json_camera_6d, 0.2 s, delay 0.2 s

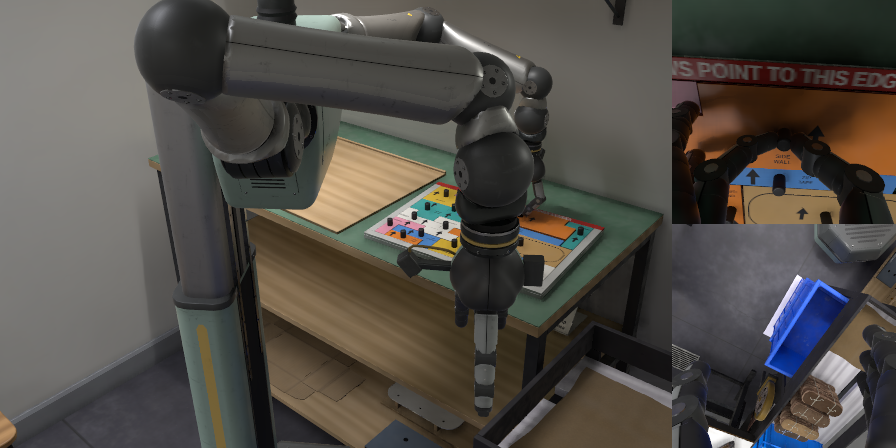R 166 149 825, 5 88 48, 15 -48 86, 126, tips 0 -75 145, 23 74 147, 0 74 147, -23 74 147. L 450 -37 1757, 2 88 47, 76 29 -58, 7, tips 0 13 144, 23 -77 145, 0 -11 146, -23 -78 145. Base. Camera 873, -5 -88 -48
{"right": {"position": [0.166, 0.149, 0.825], "rotation": [-0.987, -0.031, 0.155, 0.151, -0.481, 0.864], "gripper": 0.126, "thumb": [0.000, -0.075, 0.145], "index": [0.023, 0.074, 0.147], "middle": [0.000, 0.074, 0.147], "ring": [-0.023, 0.074, 0.147]}, "left": {"position": [0.450, -0.037, 1.757], "rotation": [0.648, -0.368, 0.666, 0.761, 0.288, -0.581], "gripper": 0.007, "thumb": [0.000, 0.013, 0.144], "index": [0.023, -0.077, 0.145], "middle": [0.000, -0.011, 0.146], "ring": [-0.023, -0.078, 0.145]}, "base": [0.000, 0.000, 0.000]}

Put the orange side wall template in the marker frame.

{"right": {"position": [0.166, 0.149, 0.825], "rotation": [-0.987, -0.031, 0.155, 0.151, -0.481, 0.864], "gripper": 0.126, "thumb": [0.000, -0.075, 0.145], "index": [0.023, 0.074, 0.147], "middle": [0.000, 0.074, 0.147], "ring": [-0.023, 0.074, 0.147]}, "left": {"position": [0.450, -0.034, 1.759], "rotation": [0.649, -0.368, 0.666, 0.761, 0.288, -0.582], "gripper": 0.000, "thumb": [0.000, 0.011, 0.143], "index": [0.023, -0.077, 0.145], "middle": [0.000, -0.007, 0.145], "ring": [-0.023, -0.078, 0.145]}, "base": [0.000, 0.000, -0.001]}
